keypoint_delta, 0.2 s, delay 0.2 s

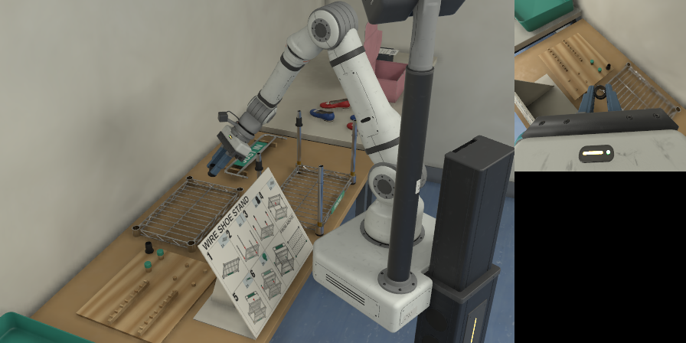R -159 898 1544, -66 73 -20, -42 -14 90, 20. Base. Camera 1196, -2 51 86, 100 3 0

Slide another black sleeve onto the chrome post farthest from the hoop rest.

R585458525499503512503501503 B500500500
